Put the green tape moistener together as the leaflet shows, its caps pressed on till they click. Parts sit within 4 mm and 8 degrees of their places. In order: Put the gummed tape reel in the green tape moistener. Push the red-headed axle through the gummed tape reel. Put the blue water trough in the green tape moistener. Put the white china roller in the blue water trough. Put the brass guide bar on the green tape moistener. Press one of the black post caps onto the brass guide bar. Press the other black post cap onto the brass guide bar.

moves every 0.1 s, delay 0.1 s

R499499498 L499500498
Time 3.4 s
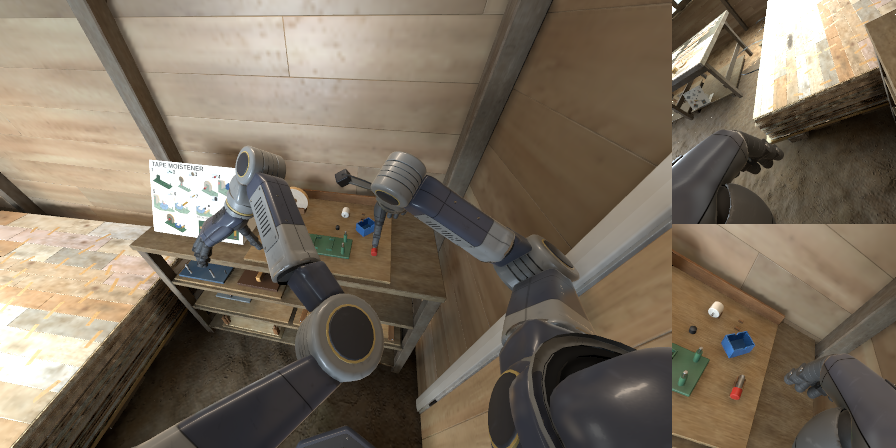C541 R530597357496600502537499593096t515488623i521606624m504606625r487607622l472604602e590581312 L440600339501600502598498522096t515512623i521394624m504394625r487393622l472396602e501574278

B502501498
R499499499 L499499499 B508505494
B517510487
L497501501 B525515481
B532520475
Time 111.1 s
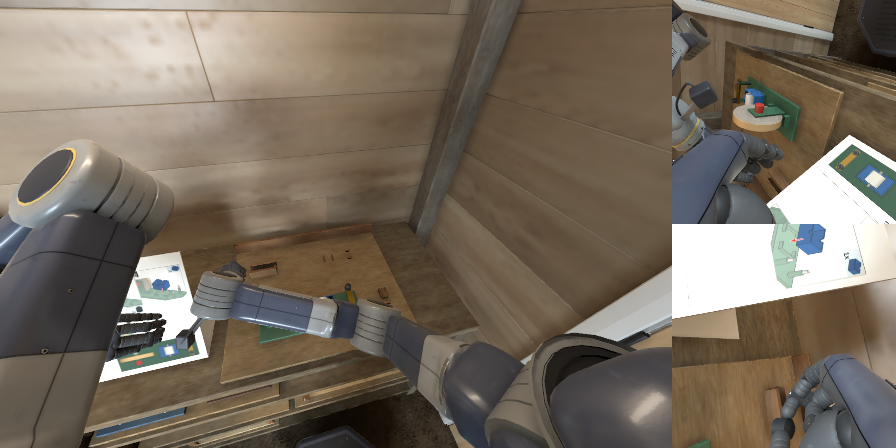C541 R440630333524591534419500559005t518532607i519559609m507545562r490543556l478542551e522612301 L396615297481578560403476500096t515512623i521394624m504394625r487393622l472396602e441533297

R547481498500489499500t501515492i501483489
R552496498500488499500
R554507498499488499500
R554511498499487499500t501516491
R554511498500487500500e546523469
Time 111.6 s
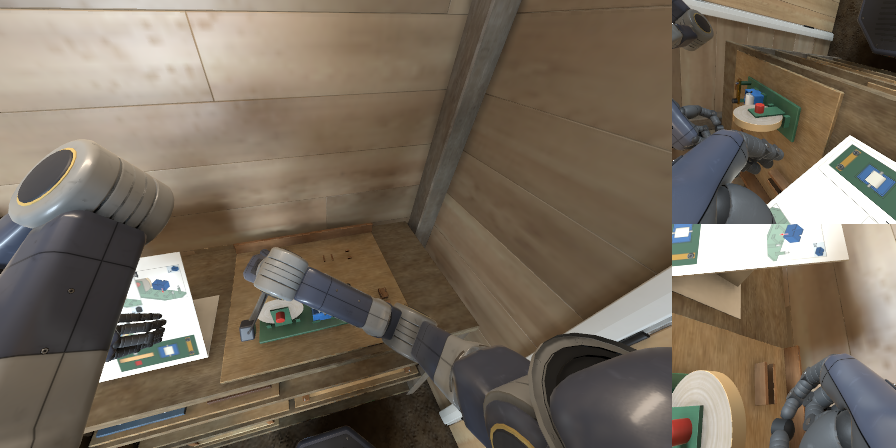C541 R465622332517591538409500541005t518532607i518559609m507545562r490543556l478542551e542621299 L396614297481578560403476500096t515512623i521394624m504394625r487393622l472396602e441533297

R553511497500487500500
R553512497499487499500
R553512498499487499500
R552514498500488500500
R550519498500488500500
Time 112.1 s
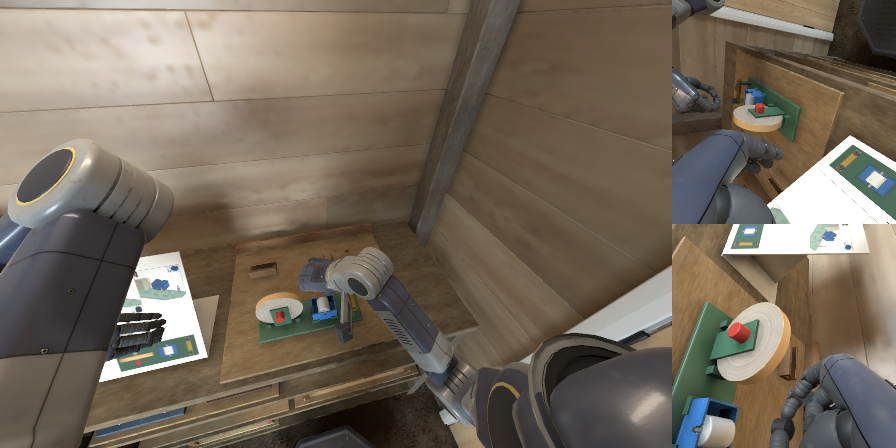C541 R494628332507591541401500517005t519532607i518559609m507545562r490543556l478542550e562632276 L396614297481578560403476500096t515512623i521394624m504394625r487393622l472396602e441533297

R542524498499490499500
R531529499499492499500
R520529499
R509525499500498500500t500514492i504485490
R503516499t499512493i503486491
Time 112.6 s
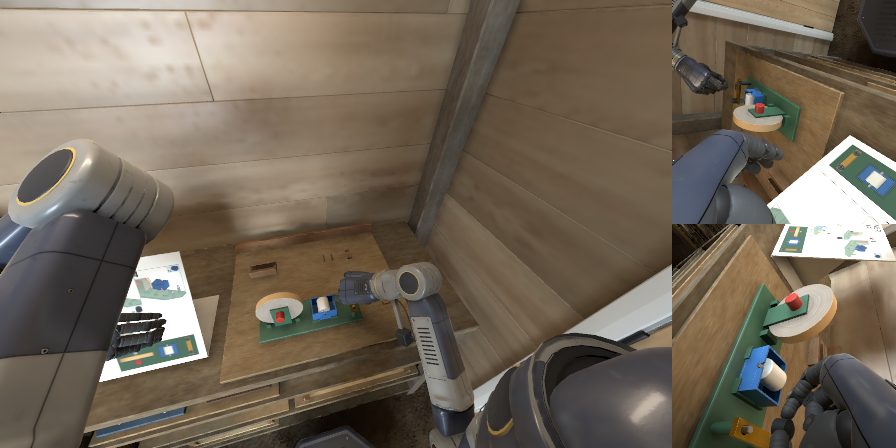C541 R513641331500591542400499501005t519532607i518559609m507545562r490543556l478542550e555637253 L396614297481578560403476500096t515512623i521394624m504394625r487393622l472396602e441533297

R501507499t499507496i502490494
Ri502491494
hold
hold
R500499497
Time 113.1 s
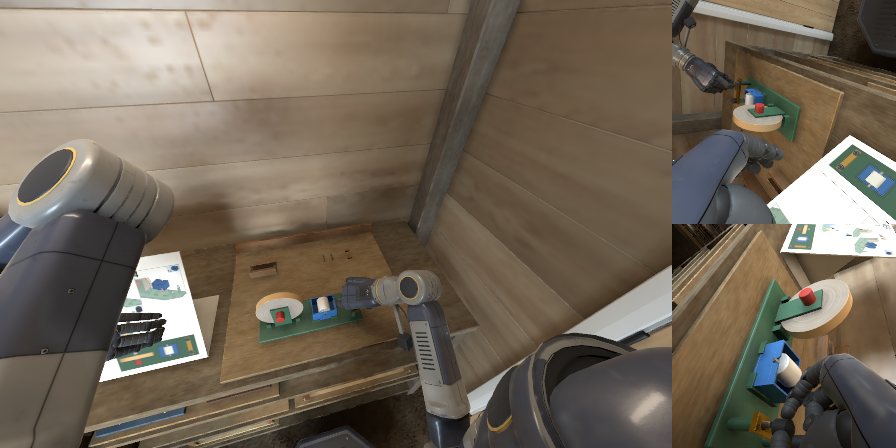C541 R514646331499591542400499500005t518532607i518559609m507545562r490543556l478542550e552637249 L396614297481578560403476500096t515512623i521394624m504394625r487393622l472396602e441533297

R499499496
hold
R500499499
hold
hold
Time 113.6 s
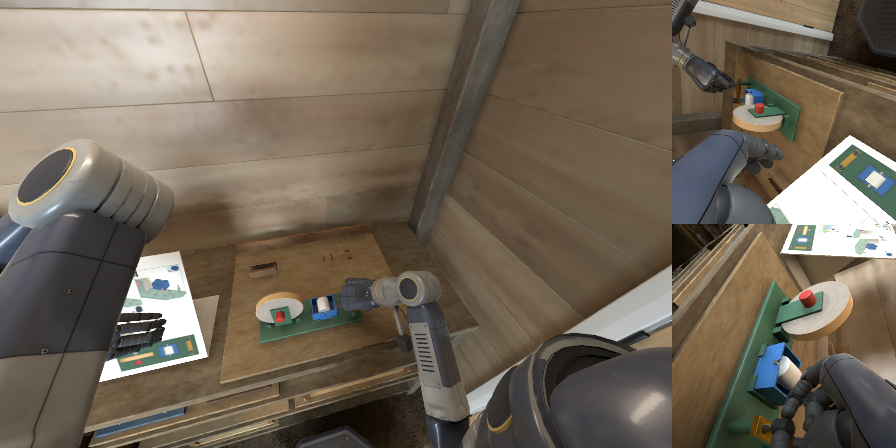C541 R514646331499591542400500500005t518532607i518559609m507545562r490543556l478542550e551637249 L396614297481578560403476500096t515512623i521394624m504394625r487393622l472396602e441533297

hold
R500501499
R500502499
R501503499
R501504499
R500504499
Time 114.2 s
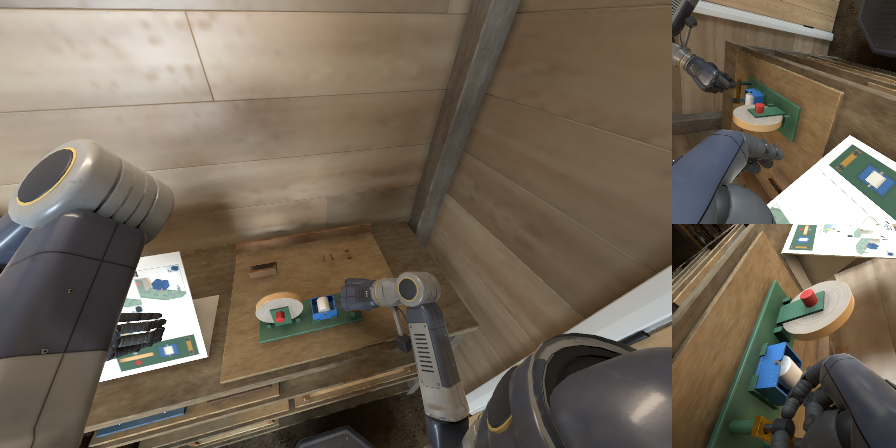C541 R513646331499591542400500500005t518532607i518559609m507545562r490543556l478542550e551637248 L396614297481578560403476500096t515512623i521394624m504394625r487393622l472396602e441533297

R500504499
R500504499
R501504499
hold
hold
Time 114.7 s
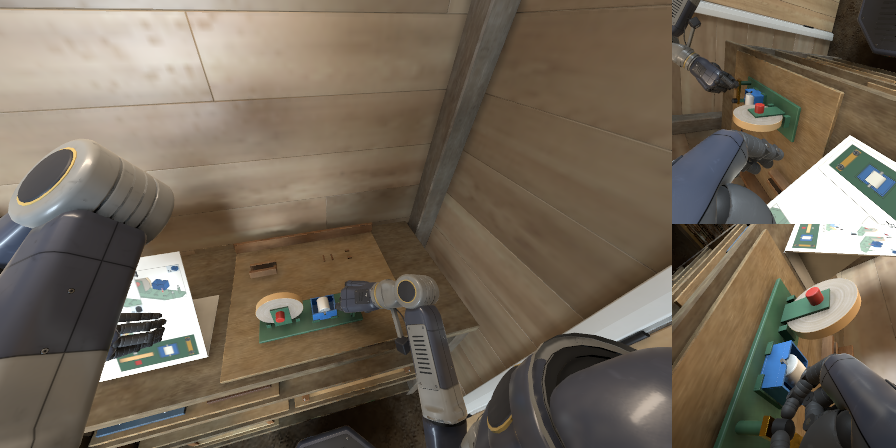C541 R513649331499591542400500500005t518532607i518559609m507545562r490543556l478542550e549637247 L396614297481578560403476500096t515512623i521394624m504394625r487393622l472396602e441533297

R500500499
hold
R500500499500500499500
R500503499501500497500
R500505499502500496500
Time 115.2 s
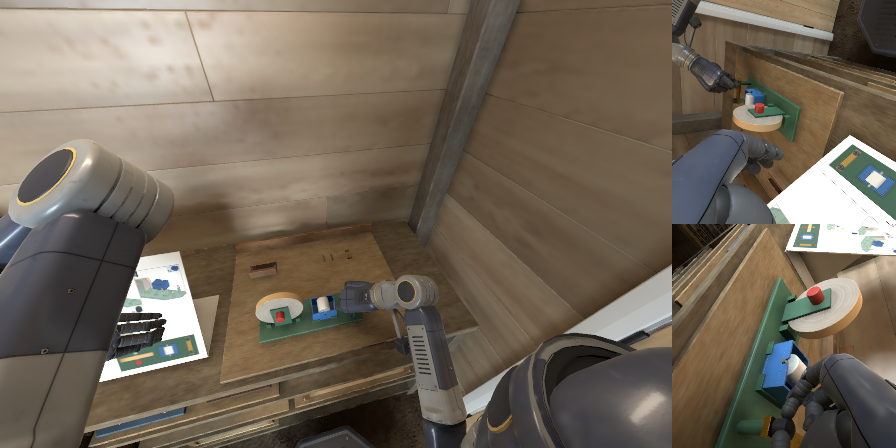C541 R513649331500591542400500500005t517532607i518559609m507545562r490543556l478542550e549637247 L396614297481578560403476500096t515512623i521394624m504394625r487393622l472396602e441533297

R500507499502500497500i502490494
R500508499t500508496i502488494
R500508499499500499500t501510495i503487493
Rt501512494i503485492
R500504500t502514493i503484491
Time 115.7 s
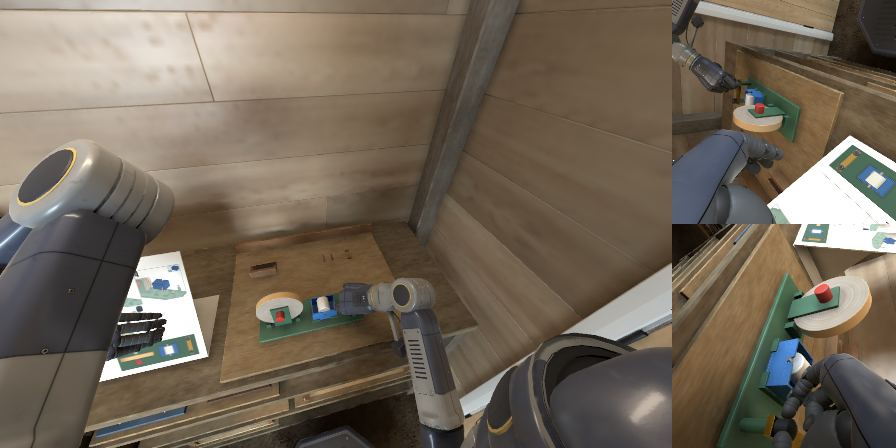C541 R513650331504589545400504500005t516532606i519559608m507545562r490543556l478542550e548637245 L396614297481578560403476500096t515512623i521394624m504394625r487393622l472396602e441533298

R500499499t503515492i501483490
R500496500
R500494501i504483489
Rt504516491
hold
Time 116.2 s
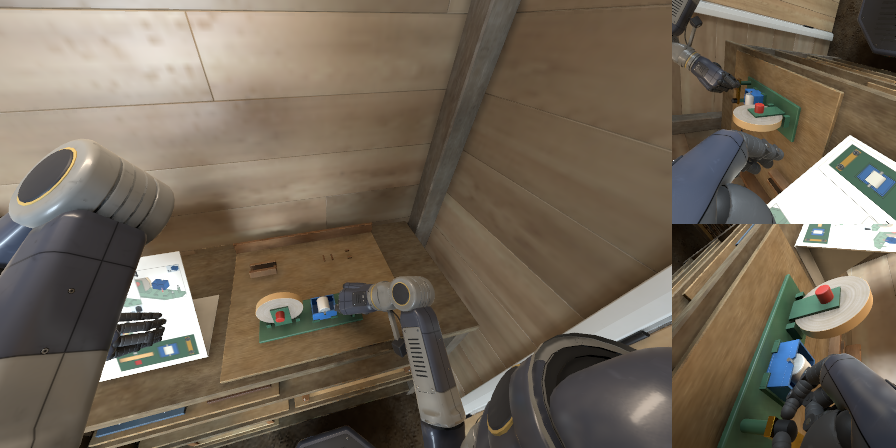C541 R513650330505590543400505500005t517532608i518559609m507545562r490543556l478542550e549637246 L396614297481578560403476500096t515512623i521394624m504394625r487393622l472396602e441533297

hold
R501499498500500500500
hold
hold
hold
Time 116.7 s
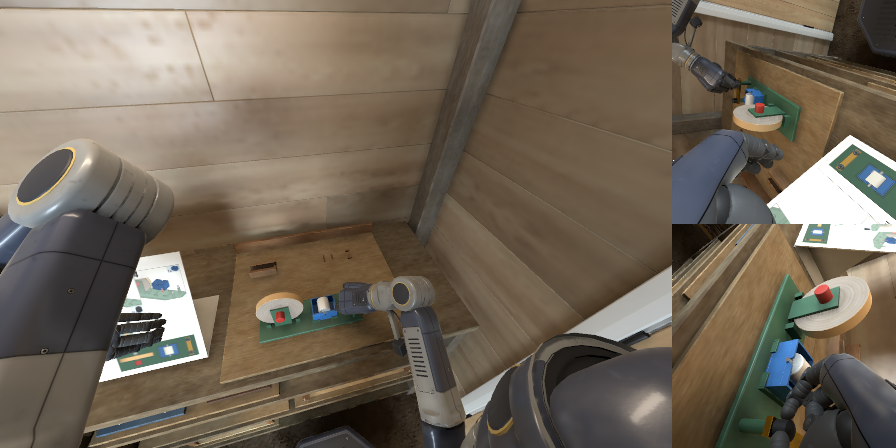C541 R513650330505590544400505500005t518532608i518558609m507545562r490543556l478542550e549637246 L396614297481578560403476500096t515512623i521394624m504394625r487393622l472396602e441533297

R501499499
hold
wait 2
Rt501512493i503488492
Rt500504498i501496498
Rt499499500i499501500
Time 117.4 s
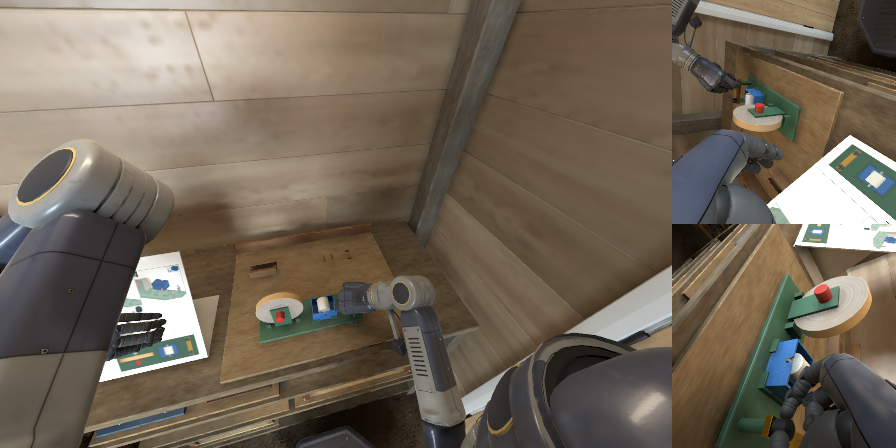C541 R513649331505590544400505500005t519532607i521558609m507545562r490543556l478542550e549637246 L396614297481578560403476500096t515512623i521394624m504394625r487393622l472396602e441533297

Rt499497500i497503500
Rt500495502i499504500
R500500499t500495500i499506500m500500501
Rt500496499i499508499m500499505r500499502l500499501
Ri499506499m500499506r500498506l501498505
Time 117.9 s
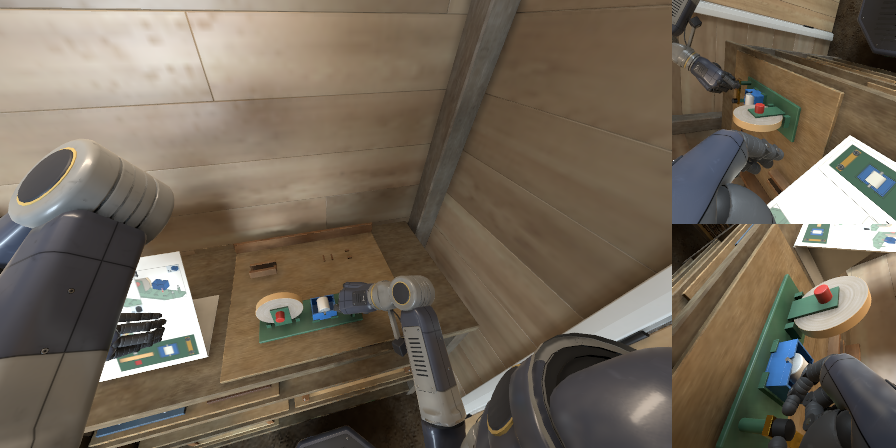C541 R513649331505590543400505500013t518527608i518564609m507545563r490543556l478542551e549637246 L396614297481578560403476500096t515512623i521394624m504394625r487393622l472396602e441533297

Rm500500506r500498504l500498504
Rm500500506r500498506l501499506
Rm500499505r500499505
Rt499501500m500499504r500499505l501500504
Rr500500502l500500502
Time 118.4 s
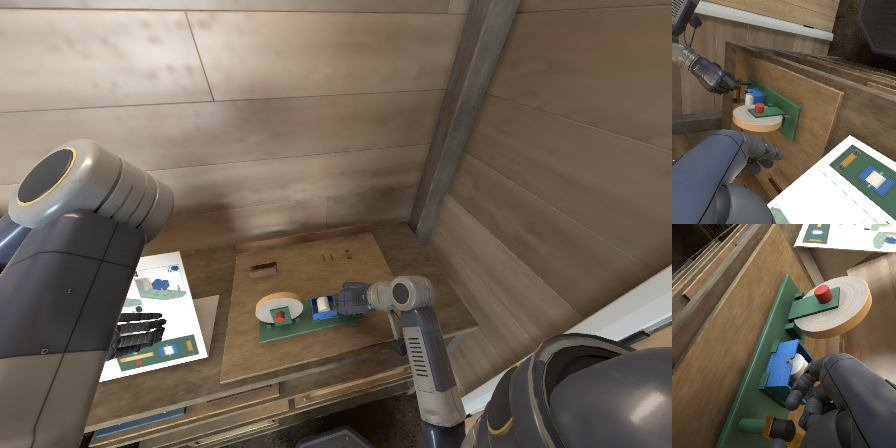C541 R513650330505590543400505500016t518525607i517568608m507544573r490540564l479539558e549637246 L396614297481578560403476500096t515512623i521394624m504394625r487393622l472396602e441533297

Rr500500501
hold
R501496499
R504483500501500501500
R509470502
R521465504
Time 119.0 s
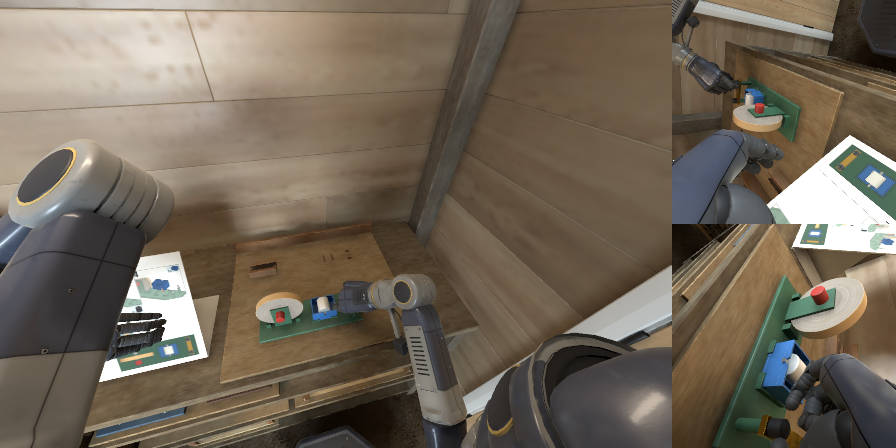C541 R514646331504590544400505500015t517526607i517569608m507543574r490540566l478539559e551637248 L396614297481578560403476500096t515512623i521394624m504394625r487393622l472396602e441533297

R532466507t499494500i499505500
R538468508t498488503i498513504
R539470508t497484511i498516512
R536474508t498487511i499512511
R532478507
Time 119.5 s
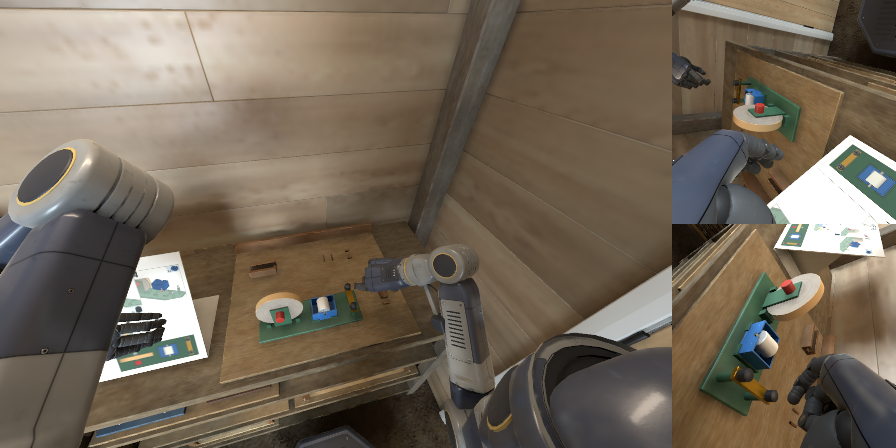C541 R530628334504590544400504500031t515515611i515580613m507543574r490540566l478539559e565634264 L396614297481578560403476500096t515512623i521394624m504394625r487393622l472396602e441533297

R525482505i500502502
R518487503t500499501
R509493501t501499501
hold
hold
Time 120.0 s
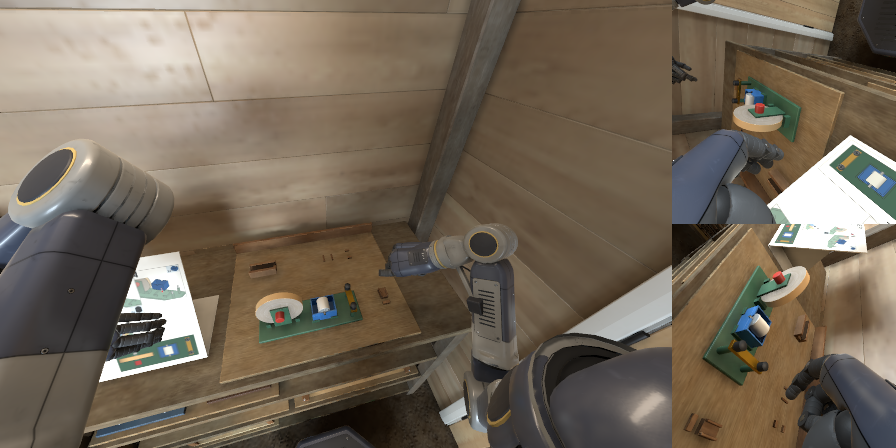C541 R542620337504590544400504500043t514508619i515587620m507543574r490540566l478539559e574630272 L396614297481578560403476500096t515512623i521394624m504394625r487393622l472396602e441533297

hold
hold
hold
R499500500
hold
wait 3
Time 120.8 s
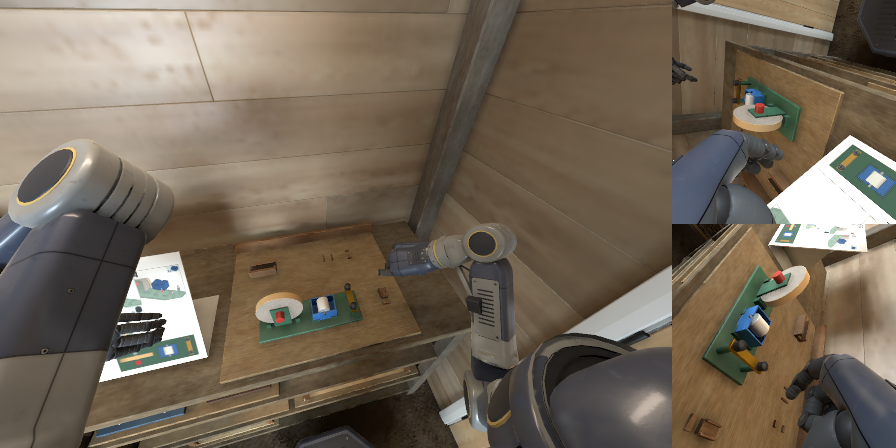C541 R542620338504590544400504500043t515507619i515587620m507543574r490540566l478539559e574630272 L396614297481578560403476500096t515512623i521394624m504394625r487393622l472396602e441533297

hold
hold
hold
hold
hold
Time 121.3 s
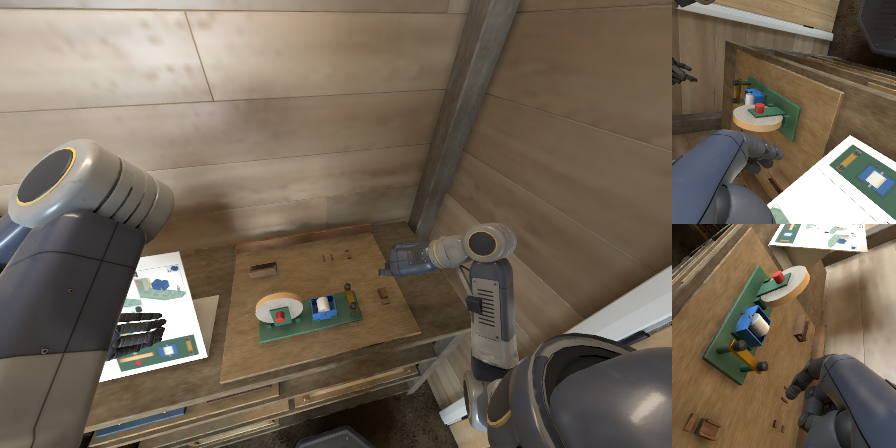C541 R542620338504590544400504500043t515507619i515587620m507543574r490540566l478539559e574630272 L396614297481578560403476500096t515512623i521394624m504394625r487393622l472396602e441533297

done
